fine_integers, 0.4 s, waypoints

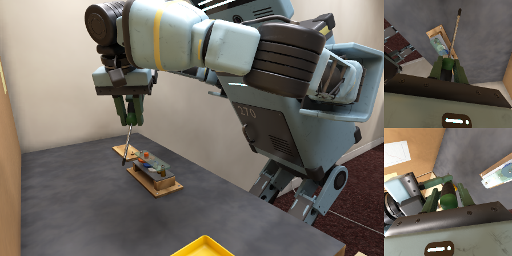R 546 66 236, 35 64 -69, -32 -61 -72, 46. L 558 94 205, -15 -28 -95, 88 -47 -1, 26. Base. Camera 658 641 322, -41 -88 -25, -91 42 -2
54557,6608,23606,-22785,5602,-2557,4577,55773,9379,20491,25297,15222,-4137,2634,0,0,0

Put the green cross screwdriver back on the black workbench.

52331,2391,28108,-22779,5597,-2571,4577,55560,9458,20459,25367,15027,-4113,8,-13,-9,-1
